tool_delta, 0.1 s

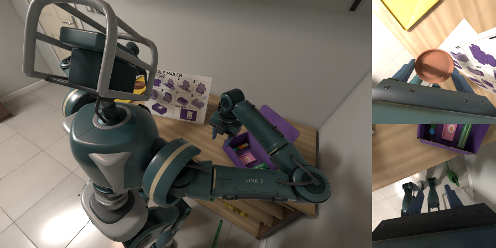R 159 534 442, -1 100 0, 78 0 -63, 52. L -281 559 891, -3 100 -6, 98 4 20, 87. Base. Camera 776, 2 71 71, 100 -3 0

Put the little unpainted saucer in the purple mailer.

R500500500 L456543492500499514497 B500500500
